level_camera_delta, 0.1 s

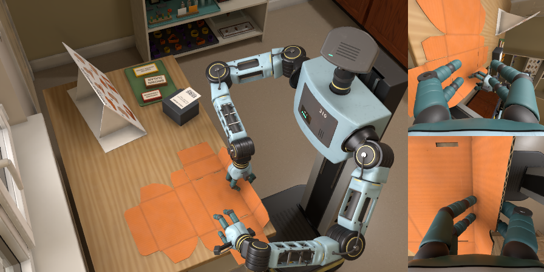R 150 1451 956, 0 100 0, 90 0 43, 20, tips 19 -6 131, 19 30 131, -19 31 131, -19 -8 131. L 81 1314 713, -39 53 75, -25 -85 47, 49, tips 18 32 131, 19 -32 131, -19 -32 131, -19 32 131. Base. Camera 1477, 1 77 63, 100 -1 0

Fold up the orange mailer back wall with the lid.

R505494502496499498490t500504497i500490498m500491499r500508496 L507511457530496515499t500500500i500500500m500500501r500500500 B500500500
